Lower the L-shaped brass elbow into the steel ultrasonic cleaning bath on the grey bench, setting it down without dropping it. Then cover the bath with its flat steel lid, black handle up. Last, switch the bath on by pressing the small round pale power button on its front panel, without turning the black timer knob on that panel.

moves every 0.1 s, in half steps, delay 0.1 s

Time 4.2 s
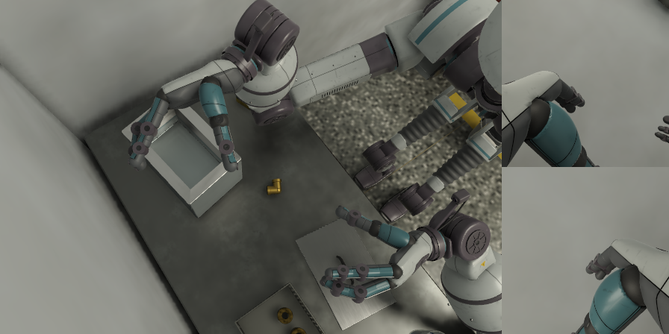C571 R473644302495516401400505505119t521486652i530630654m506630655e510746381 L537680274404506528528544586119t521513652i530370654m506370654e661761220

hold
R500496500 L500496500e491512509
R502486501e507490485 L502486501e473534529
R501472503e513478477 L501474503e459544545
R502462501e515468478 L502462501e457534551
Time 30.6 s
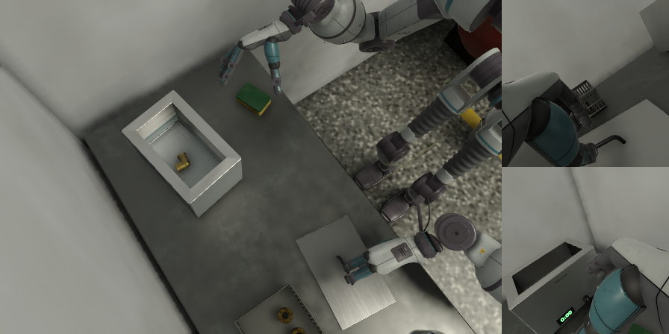C571 R499730385486564425402500519119t521486652i530630654m506630655e602779463 L566768272459589481580545539030t521466653i530417654m506415654e701714223

L488530497t500499500
L490526493t500495499i500503500m500502500
Lt500503501i500498501m500499501
L498506499t500503501i500498500m500501500
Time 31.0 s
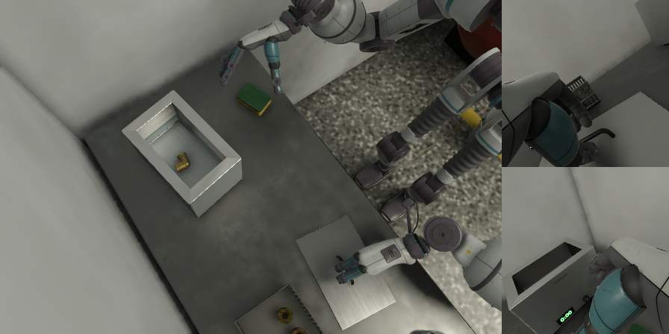C571 R499730385486564425402500519119t521486652i530630654m506630655e602779463 L563775271459589480580545539024t522463652i530419654m506417654e698717224

hold
Lt499505501i500499500m500501500
Lt499503501i500501500m500501500
Lt499499501i500504500m500505500
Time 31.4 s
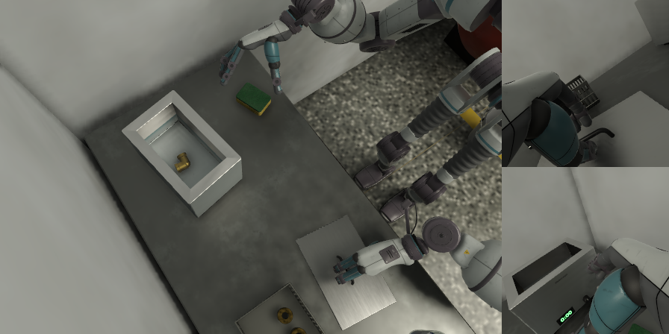C571 R499730385486564425402500519119t521486652i530630654m506630655e602779463 L562775271459589480580545539024t522462652i530418654m506417654e698718224

L502506501i500504500
L504506502t500498500i500504500m500505500
L504508502t500498500i500504500m500505500
Lt500498500i500504500m500505500
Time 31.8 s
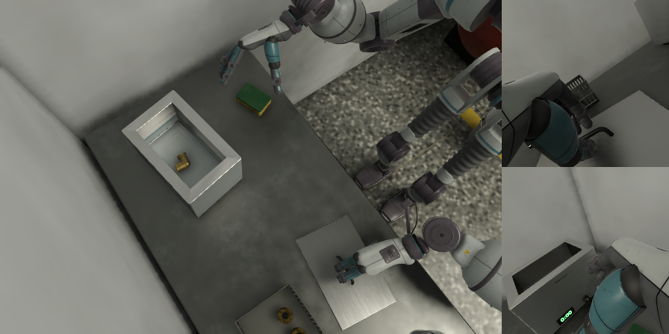C571 R499730385486564425402500519119t521486652i530630654m506630655e602779463 L563775271459589481580545539016t521459653i530422654m506422654e698718224

L500506500t500500501i500504500m500505500
L500504500t500500501i500504500m500505500
Lt500500501i500504500m500505500
Lt500499501i500504500m500500499
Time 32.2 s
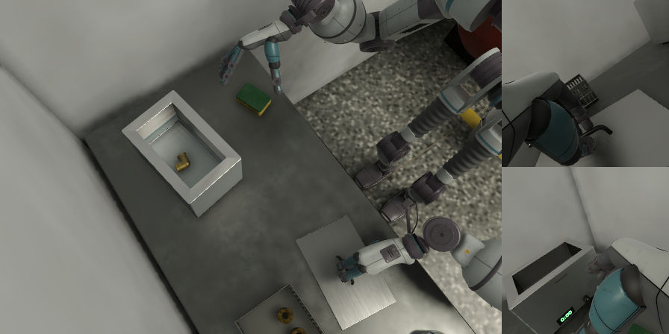C571 R499730385486564425402500519119t521486652i530630654m506630655e602779463 L563776272459589481580545539008t521455652i530427654m506428655e699718224

Lt500498501m500499499
Lt500497499i500504499m500504499
Lt502484494i500512495m501510497
Lt503473488i499520491m501514495
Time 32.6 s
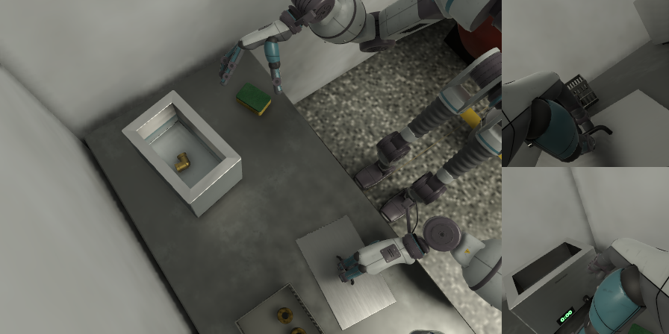C571 R499730385486564425402500519119t521486652i530630654m506630655e602779463 L563776272459589481580545539005t522453653i530428655m506427655e699718224

Lt504469485i499522490m501514493
L500498500t504469486
L500478500t504469486m501513494
L497450503
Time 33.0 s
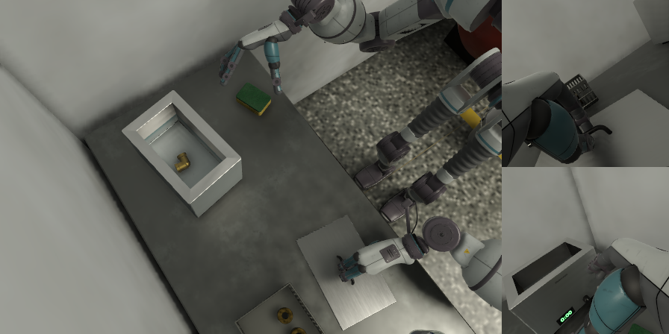C571 R499730385486564425402500519119t521486652i530630654m506630655e602779463 L563776272459589480580545538001t521452652i528430654m506430654e699718224

L482424511500498500500e472480489
L467414524500496500500e445486490
L446416537500494500500e416500496
L433428544501494498500e394514506
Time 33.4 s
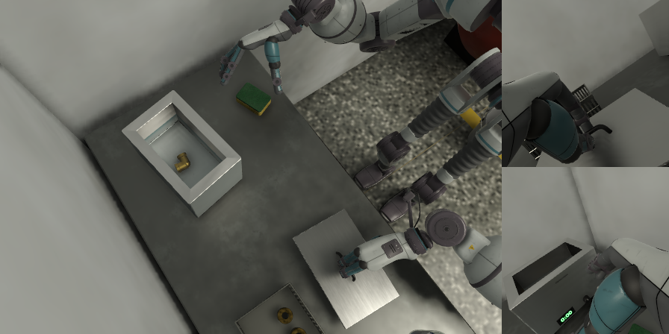C571 R499730385486564425402500519119t521486652i530630654m506630655e602779463 L560763274459589480580546540001t522452652i528430654m507431654e693715223

L426436550501494498500e381516513
L426438550500494500500e379514519
L425434551497494501500e376506524
L425438551498494499500e376502529
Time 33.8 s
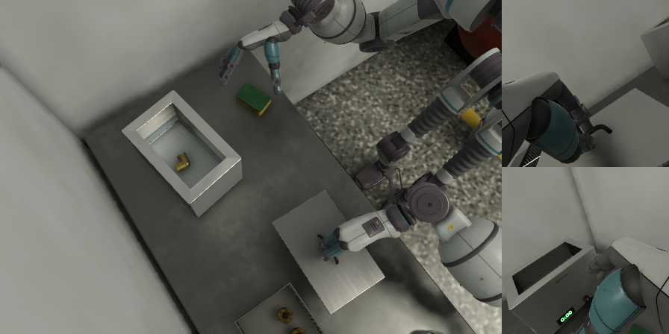C571 R499730385486564425402500519119t521486652i530630654m506630655e602779462 L545748283461589479578545544001t522452652i528430654m507431654e670718225

L425434549500494500500e381496533
L426438550500494500500e386492537
L426436550499494502500e386486542
L426436550499494502500e389480545
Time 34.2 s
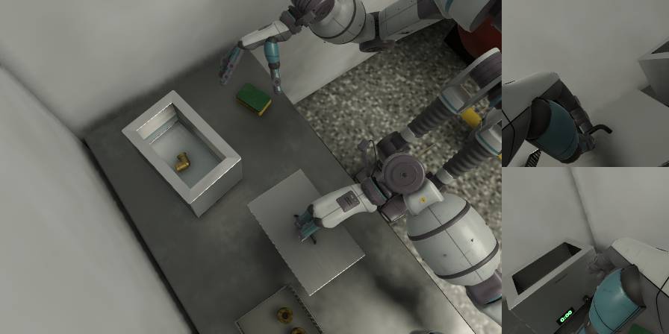C571 R499730385486565425402500519119t521486652i530630654m506630655e602779463 L529736294462590477576544547001t522452652i528430654m507431654e645717232

L425438551499494502500e393478550
L425438551500494500500e397474556
L423444552500492500500e402472560
L420450553499492502500e404470564
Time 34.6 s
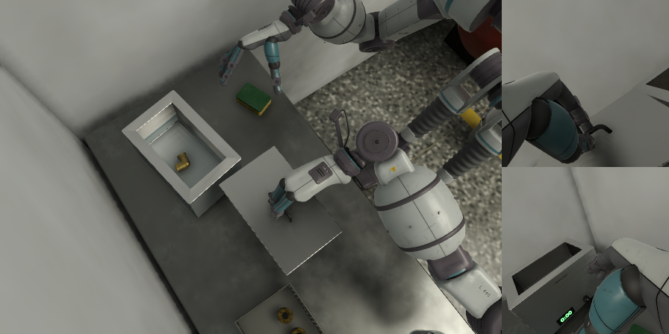C571 R499730385486564425402500519119t521486652i530630654m506630655e602779463 L513723304463590475574545550001t522452652i528430654m507431654e622713242

L419456557499494502500e409472568
L416464558499494502500e415474573
L413472559499494502500e420474578
L412482561499494502500e425476580
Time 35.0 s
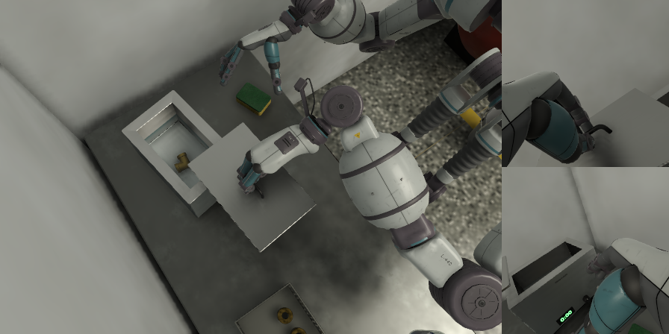C571 R499730385486564425402500519119t521486652i530630654m506630655e602779463 L496713316464590473571545554001t522452652i528430654m507431654e602707257

L412494563499494502500e432480585
L412502563499494502500e436476585
L412512563499494502500e440450578
L414518562499494502500e440422572
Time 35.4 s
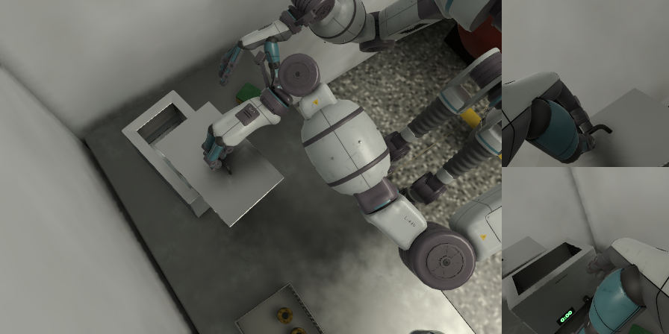C571 R499730385486564425402500519119t521486652i530630654m506630655e602779462 L477711329466590471568545558001t522452652i528430654m507431654e587701275

L415516560501494503500e446406574
L421518556501496503500e452414579
L436512543501496503500e465446570
L456510528t503468485m500511495e477482553
